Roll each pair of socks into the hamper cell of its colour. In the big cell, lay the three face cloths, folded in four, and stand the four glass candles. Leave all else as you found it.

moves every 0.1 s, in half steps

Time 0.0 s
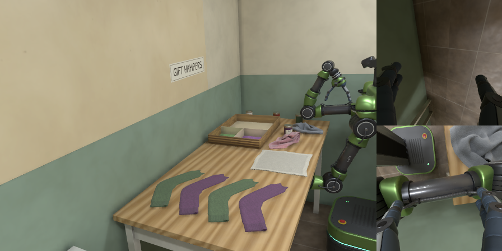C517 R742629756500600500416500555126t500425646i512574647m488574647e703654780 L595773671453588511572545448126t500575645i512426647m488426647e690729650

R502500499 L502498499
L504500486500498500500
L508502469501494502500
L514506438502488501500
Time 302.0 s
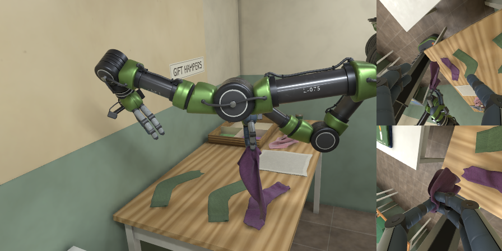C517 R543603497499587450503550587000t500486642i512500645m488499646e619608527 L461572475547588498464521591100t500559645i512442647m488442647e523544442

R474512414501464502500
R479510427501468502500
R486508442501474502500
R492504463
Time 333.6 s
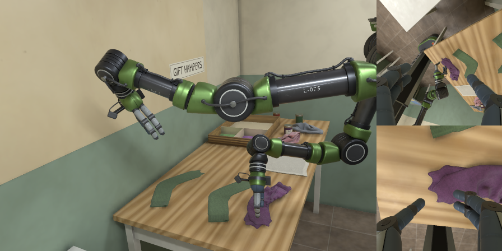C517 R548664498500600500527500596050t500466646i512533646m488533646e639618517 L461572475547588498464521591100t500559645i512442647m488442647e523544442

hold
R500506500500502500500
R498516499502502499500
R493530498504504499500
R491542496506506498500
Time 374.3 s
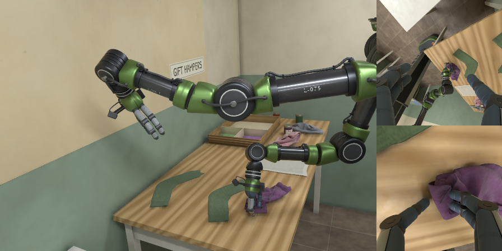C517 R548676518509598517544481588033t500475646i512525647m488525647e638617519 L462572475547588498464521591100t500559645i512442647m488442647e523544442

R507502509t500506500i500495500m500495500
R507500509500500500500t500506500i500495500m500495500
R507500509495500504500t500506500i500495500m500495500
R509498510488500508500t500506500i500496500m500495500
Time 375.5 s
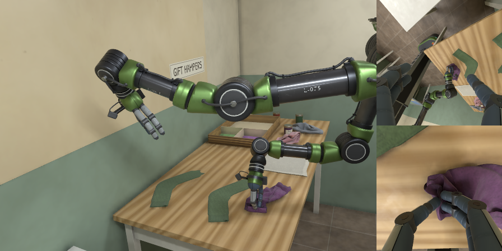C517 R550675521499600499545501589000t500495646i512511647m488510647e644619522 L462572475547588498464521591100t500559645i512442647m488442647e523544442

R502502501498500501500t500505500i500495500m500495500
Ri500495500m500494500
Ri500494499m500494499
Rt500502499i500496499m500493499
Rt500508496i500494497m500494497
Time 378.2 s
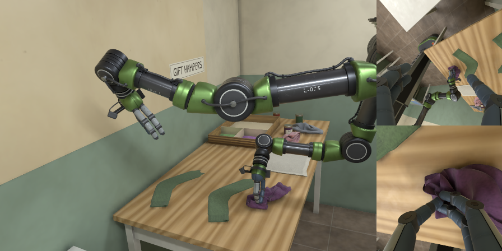C517 R554673528491598482544520587000t500498645i512509647m488502645e649620524 L461572475547588498464521591100t500559645i512442647m488442647e523544442

hold
hold
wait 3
R504502499
hold
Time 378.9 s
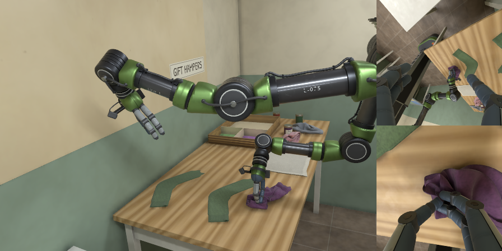C517 R554673528492598484545518588000t500498645i512509647m488502645e648620524 L461572475547588498464521591100t500559645i512442647m488442647e523544442

hold
hold
R500498494502500499500
R496496487506500498500
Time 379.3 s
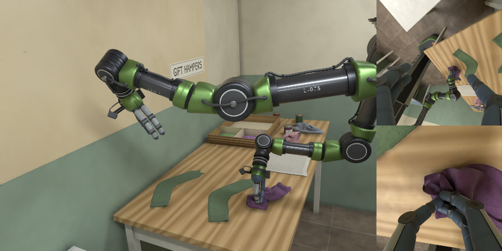C517 R554674528492599485545517588000t500498645i512509647m488502645e648620524 L461572475547588498464521591100t500559645i512442647m488442647e523544442

R491494476509500495500
R486492466513500494500
R483490463515500494500
R482490459517500493500
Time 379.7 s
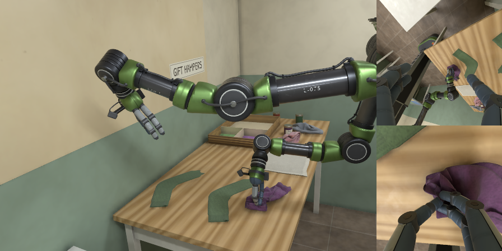C517 R552673523496600492545509589000t500498645i512509647m488502645e647620523 L461572475547588498464521591100t500559645i512442647m488442647e523544442

R482488459516500491500
R483484461514500492500
R485480463511500495500
R486476466
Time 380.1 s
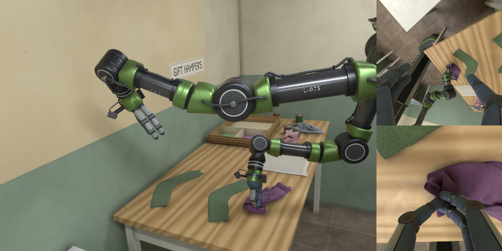C517 R549670517500600500545500589000t500498645i512509647m488502645e643619521 L461572475547588498464521591100t500559645i512442647m488442647e523544442

R488472470
R488470472
R491474476
R495478481
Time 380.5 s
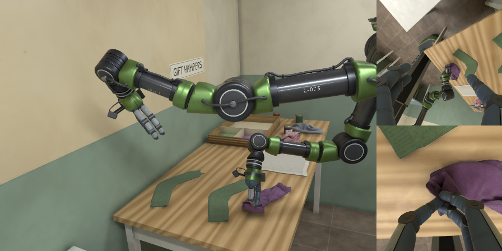C517 R546666513500600500545500589000t500498645i512509647m488502645e641618520 L461572475547588498464521591100t500559645i512442647m488442647e523544442

R497486488
hold
hold
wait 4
R502496501
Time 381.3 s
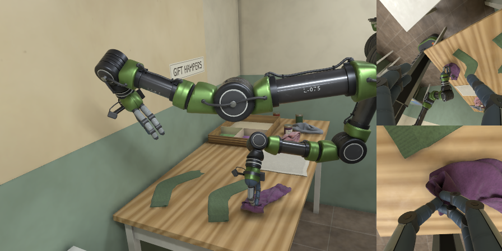C517 R546665512500600500545500589000t500498645i512509647m488502645e640618520 L461572475547588498464521591100t500559645i512442647m488442647e523544442

hold
hold
hold
R503496503493500504500
R505492505486500508500
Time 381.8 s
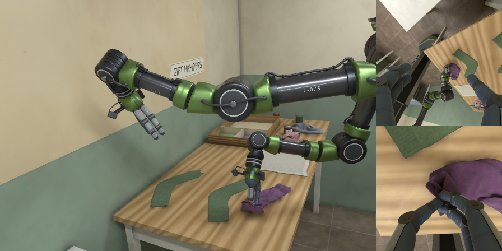C517 R546665512500600499545501589000t500498645i512509647m488502645e640618520 L461572475547588498464521591100t500559645i512442647m488442647e523544442

R507488510477502513500
R508482514467502515500
R509480516462502519500
R509480518460502520500
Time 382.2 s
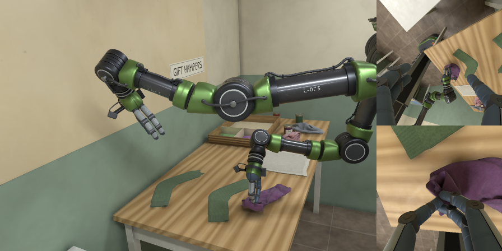C517 R546662513492598484545518587000t500498645i512509647m488502645e644619522 L461572475547588498464521591100t500559645i512442647m488442647e523544442

R513488523460504522500
R516494529458504522500
R517500533458504522500
R520504534458504522500
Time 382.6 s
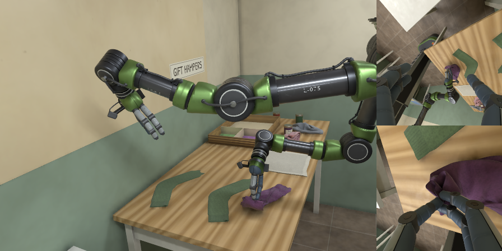C517 R548661517480591463543542580000t500498645i512509647m488502645e649620524 L461572475547588498464521591100t500559645i512442647m488442647e523544442

R518504534460504522500
R518506534462504521500
R517510531469504517500
R516518529479506512500
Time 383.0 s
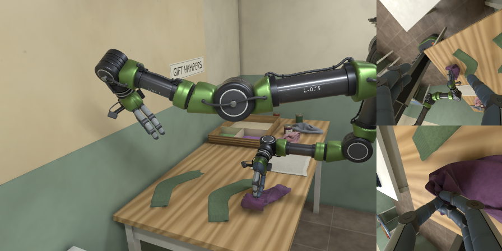C517 R550662521470578446539562568000t500499645i512509647m488502645e652620525 L462572475547588498464521591100t500559645i512442647m488442647e523544442

R516524527
R515530525495504504500
R513530523500504500500
R510532520505506496500
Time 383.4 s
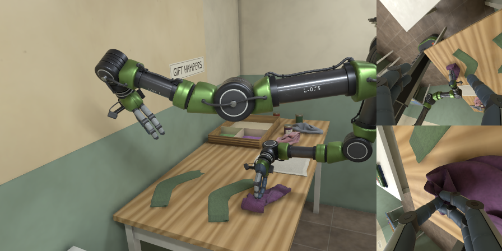C517 R552666525466574442538567564000t500499645i512509647m488502645e652620526 L462572475547588498464521591100t500559645i512442647m488442647e523544442

R506532513516506491500
R503532503525504485500
R501526498529502484500
R499518498525502485500
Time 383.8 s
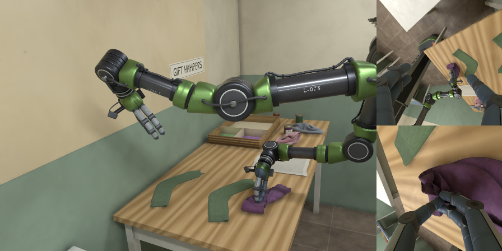C517 R553671527470582451544557569000t500499645i512509647m488502645e653621525 L462572475547588498464521591100t500559645i512442647m488442647e523544442

R499510498516502491500
R500504500509502495500
hold
hold
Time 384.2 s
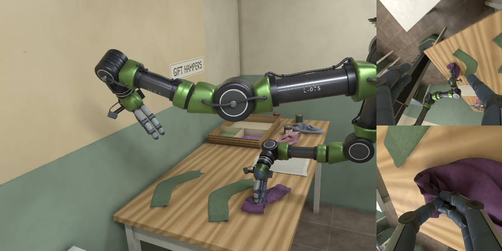C517 R553673527473587458547550573000t500499645i512509647m488502645e653621525 L461572475547588498464521591100t500559645i512442647m488442647e523544442

hold
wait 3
R502500499505500496500
R502500499510500493500
R501500498520500488500
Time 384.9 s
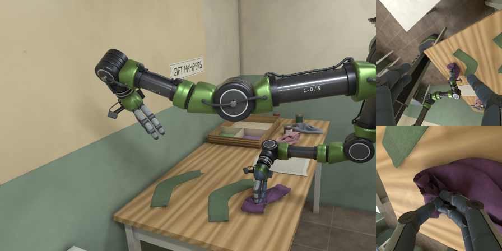C517 R553673527474588460548548574000t500499645i512509647m488502645e653621525 L462572475547588498464521591100t500559645i512442647m488442647e523544442

R499500496527500484500
R499500496532500481500
R499498496533500478500
R499498498535500478500
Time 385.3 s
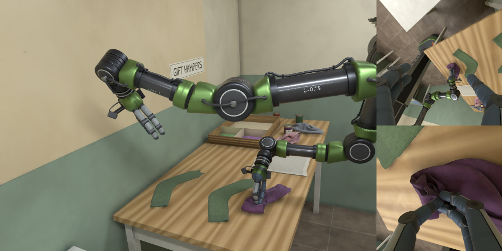C517 R553674527484595474552531580000t500499645i512509647m488502645e652621524 L462572475547588498464521591100t500559645i512442647m488442647e523544442

R499498498534500480500
R501500498531500483500
R501500498523500485500
hold
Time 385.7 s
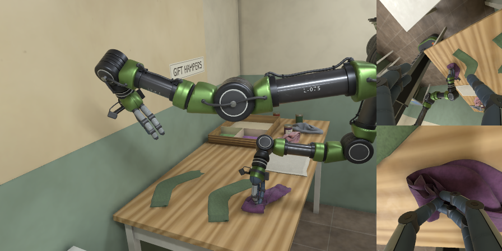C517 R553674527494599491554511583000t500499645i512509647m488502645e649620523 L461572475547588498464521591100t500559645i512442647m488442647e523544442

R502498499507500496500
hold
R502500499502500499500
hold
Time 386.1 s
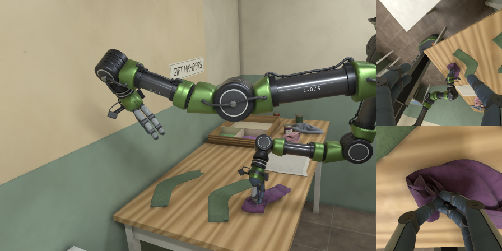C517 R553674527496600494554507584000t500499645i512509647m488502645e648620523 L461572475547588498464521591100t500559645i512442647m488442647e523544442

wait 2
Rt500523486i500480490m500485492
Rt500512491i500488493m500494495
Rt500492498i500504498m500510500
Rt500478501i500514500m500516501
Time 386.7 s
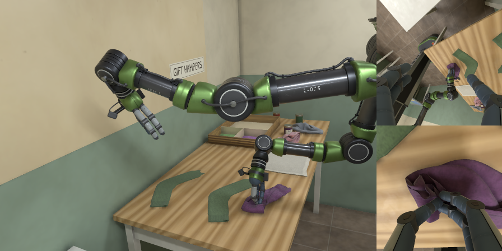C517 R553674527496600494554507584000t500497644i512509646m488504645e648620523 L461572475547588498464521591100t500559645i512442647m488442647e523544442

Rt500477502i500517501m500515502
Rt500477501m500516501
Rt500489500i500506500
Rt500497500m500507500
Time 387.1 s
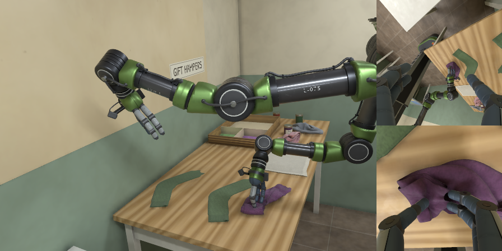C517 R553674527496600494554507584035t500472645i512525647m488522646e648620523 L461572475547588498464521591100t500559645i512442647m488442647e523544442

Rt500502500
R502498501i500498500m500498500
Rt500505499i500495499m500494499
Rt500505499i500494499m500493499
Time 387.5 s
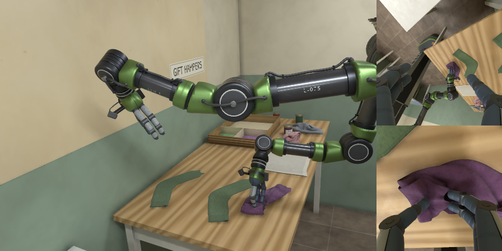C517 R553674527496600494554507584029t500475645i512522646m488521646e648620523 L461572475547588498464521591100t500559645i512442647m488442647e523544442

Ri500496499
R502498501504500499500i500498500m500498500
R505498503509500495500
R505498503514500492500t500499501m500500501
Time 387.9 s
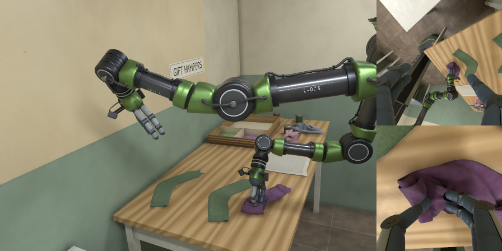C517 R553674527498600497554504584024t500478644i512519646m488518646e648620522 L461572475547588498464521591100t500559645i512442647m488442647e523544442

R505498505516500489500
R505498505516500489500
R505498505516500489500
R506498507514500492500
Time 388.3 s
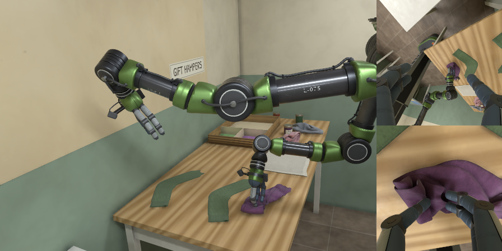C517 R553674528504600505554493584025t500476645i512519646m488518646e646620522 L461572475547588498464521591100t500559645i512442647m488442647e523544442

R506496507510500493500t500498500i500506501m500507500
R506496507509500495500t500497500
R505496505509500495500t500497500
R505496505512500492500i500502500
